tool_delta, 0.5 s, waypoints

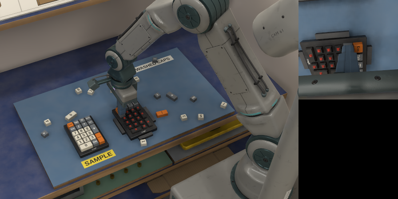R -55 1050 973, -1 100 1, -49 -1 87, 0. Camera 1104, 2 72 70, 100 -3 0

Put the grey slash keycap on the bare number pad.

R450540484500495474528
